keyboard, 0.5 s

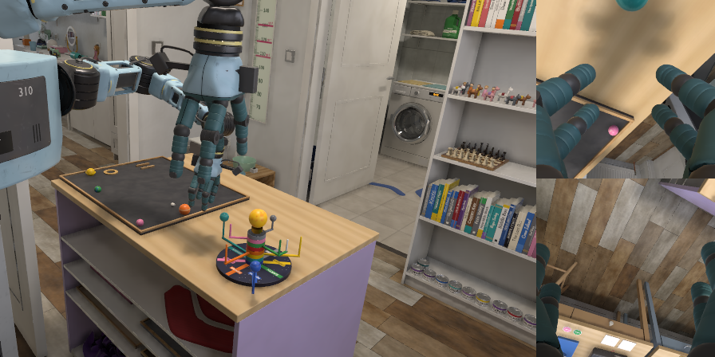R -59 182 555, 0 100 0, 30 0 96, 112, tips 19 -66 131, 19 66 131, -19 66 131, -19 -66 131. L -140 493 1100, -15 99 -5, -18 -7 -98, 45, tips 19 31 131, 19 -31 131, -19 -31 131, -19 31 131. Base. Camera 1400, 3 35 94, 100 -9 0

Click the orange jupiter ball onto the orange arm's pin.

L> a62 f44 w110 i1 e12 l6
